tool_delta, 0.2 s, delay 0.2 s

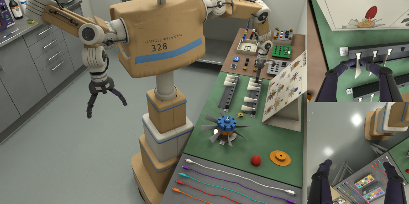R -231 642 757, 0 100 0, 90 0 43, 126, tips 0 -74 146, 0 74 147. L 606 998 1380, -10 97 -21, -41 -23 -88, 13, tips 0 15 146, 0 -15 146. Base. Camera 1809, -5 63 77, 100 8 0

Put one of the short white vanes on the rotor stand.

R500500500 L500500500500500500492t500496500i500504500 B500500500
